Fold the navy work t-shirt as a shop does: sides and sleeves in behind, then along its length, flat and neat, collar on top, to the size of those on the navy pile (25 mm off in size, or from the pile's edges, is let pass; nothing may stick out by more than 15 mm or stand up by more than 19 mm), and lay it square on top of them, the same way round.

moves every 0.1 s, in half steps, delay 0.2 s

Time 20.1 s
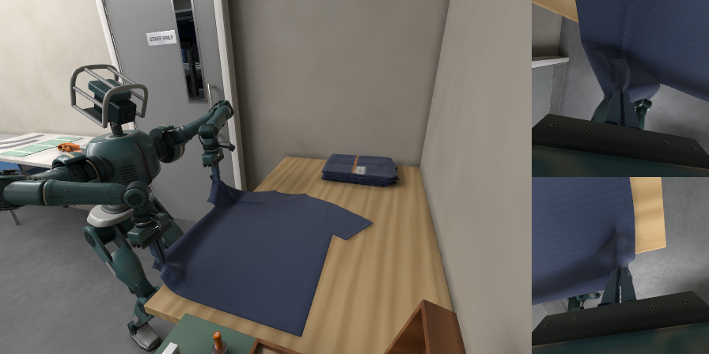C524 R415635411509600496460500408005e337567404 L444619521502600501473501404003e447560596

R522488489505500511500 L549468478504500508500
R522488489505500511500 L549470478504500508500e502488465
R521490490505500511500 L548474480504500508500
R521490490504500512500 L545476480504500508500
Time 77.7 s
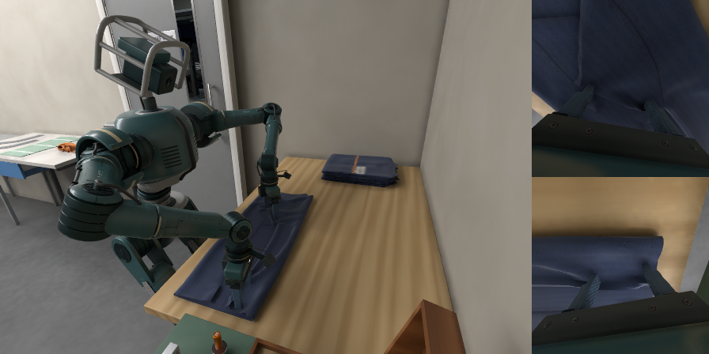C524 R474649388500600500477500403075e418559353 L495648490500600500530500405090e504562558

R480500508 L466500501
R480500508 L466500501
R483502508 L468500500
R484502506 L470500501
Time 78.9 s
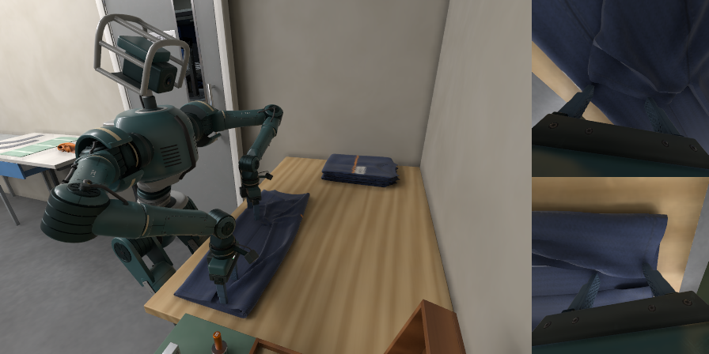C524 R464649392500600500478500403072e413558351 L479648490500600500529500404087e505564555

R499446512500480500496 L528444488500514500495
R501438513500478500500 L532436485500518500500
R501434513500476500497 L532434485499520502495
R503436514500476500500 L530436484499518502500
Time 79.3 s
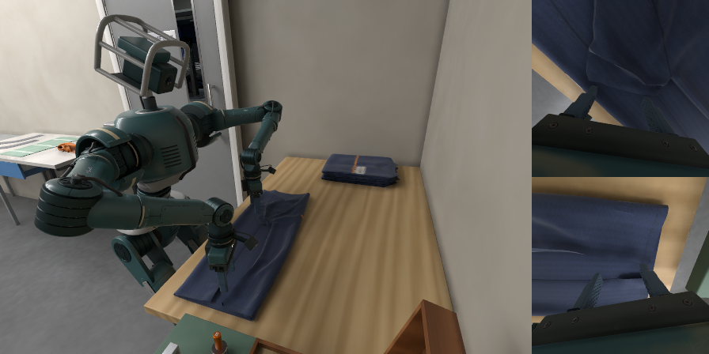C524 R464637395500600500492500400065e411552351 L484635488500600500518500402078e504556556

R501442513500478500500 L529438486500516500500
R500450510500482500500 L524448490500514500500
R502460508499486502500 L520458492500512500500
R501476506501492503500 L512476496
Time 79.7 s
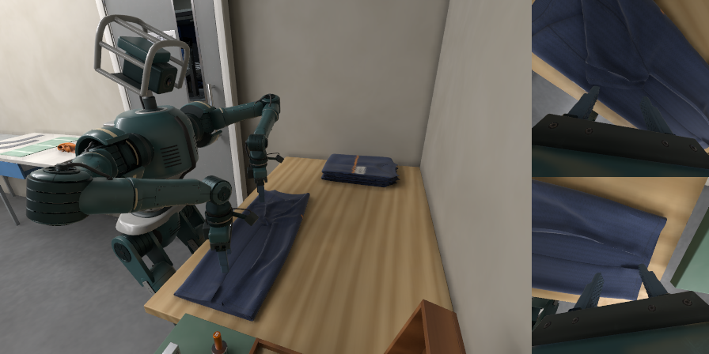C524 R465625398501600500508500400062e410548351 L490622485500600500506500400073e503550558

R501494503502498501497 L504492498500502500497
R500500500
hold
hold
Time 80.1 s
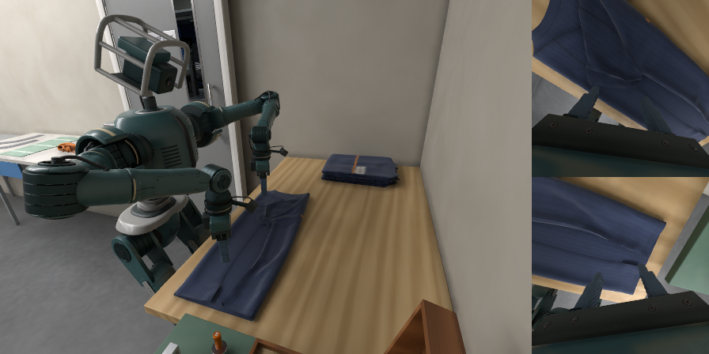C524 R465622398500600500511500401059e410546352 L491619485500600500502500400070e503549558

hold
R505508496500504500504e505496503 L508508506500508500503
R509516494500510500509 L516518511500516500508e495504507
R516522491500516500500 L523524516500522500500
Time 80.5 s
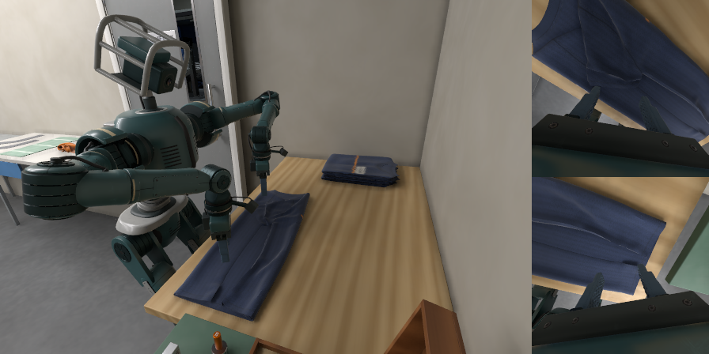C524 R465623398500600500509500400067e410546352 L492620485500600500499500400077e503549558

R517526490500520500506 L525526517500524500505
R518528488500522500500 L528530519500528500500
R520532489500524500506 L531534522500530500505
R522534489498526499500 L531536522500532500500
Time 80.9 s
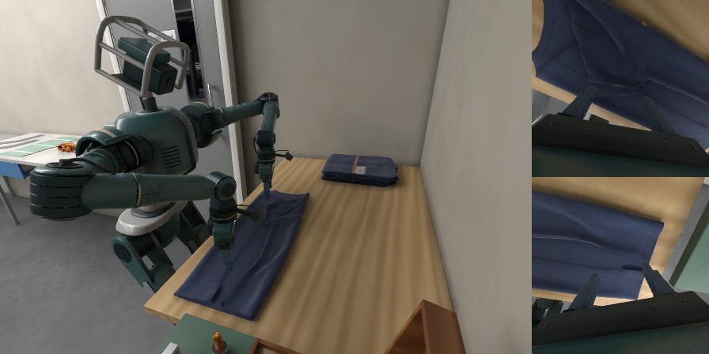C524 R468627396500600500497500400074e413548352 L497625489500600500483500401083e502552561

R522534486498526499506 L533536523500534500505
R522532486500526500500 L533536523500534500500
R521532488500524500505 L533534523500532500505
R520530489500522500500 L530530520500528500500
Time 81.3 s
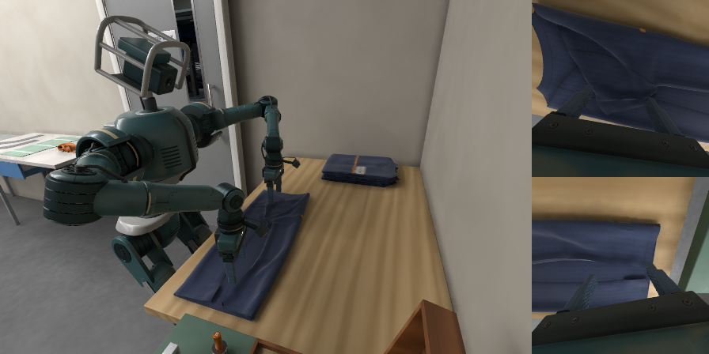C524 R473634393500600500478500402086e416551353 L504633493500600500460500409093e501556565

R520528489500520500504 L526528518500526500500
R516524491500518500500 L524524514498522499500
R512520494500514500500 L518522512498518499500
R505518496 L512520508500512500500
